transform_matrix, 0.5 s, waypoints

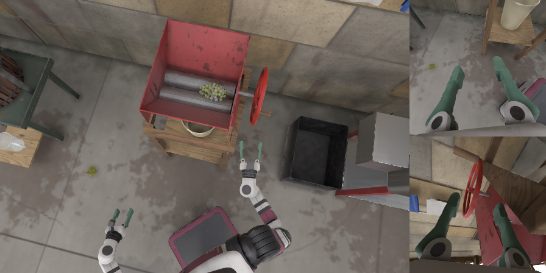R 381 -439 713, 81 -59 3, 59 80 -9, 70. L 439 244 568, 62 -51 -60, -46 -85 25, 60. Camera 268 -126 1916, 21 -12 -97, -53 -85 -1
right matrix: -0.027 0.591 0.806 0.381 -0.087 0.802 -0.591 -0.439 -0.996 -0.086 0.030 0.713; gripper: 0.070
left matrix: 0.639 -0.461 0.615 0.439 -0.120 -0.850 -0.513 0.244 0.760 0.254 -0.599 0.568; gripper: 0.060

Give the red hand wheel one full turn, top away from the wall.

right matrix: -0.029 0.590 0.807 0.373 -0.088 0.803 -0.589 -0.432 -0.996 -0.088 0.029 0.714; gripper: 0.100
left matrix: 0.645 -0.455 0.614 0.439 -0.119 -0.853 -0.508 0.243 0.755 0.255 -0.604 0.568
